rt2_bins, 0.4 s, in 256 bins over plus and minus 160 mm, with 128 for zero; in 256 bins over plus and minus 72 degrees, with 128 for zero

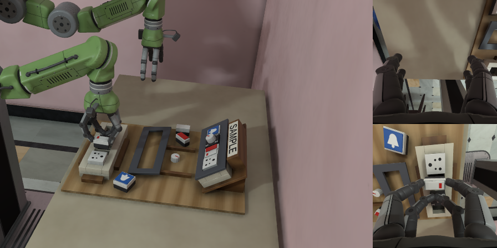R 377 -133 95, 0 -4 -100, -100 5 -1, 38, tips 18 -27 146, 18 27 146, -18 4 146, -18 -6 145. L 454 219 150, 0 0 -100, 0 -100 0, 126, tips 18 74 147, 18 -74 147, -18 -74 147, -18 74 147. Base. Camera 677 -1062 805, -6 82 -56, 99 11 6

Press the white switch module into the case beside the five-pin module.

0 125 129 126 128 127 133 208 128 128 128 128 128 128 128 128 128 128 128 128 128 128 128 128 128 128 0 128 128 128 128 128 128 128 128 128 128 128 128 128 128 128
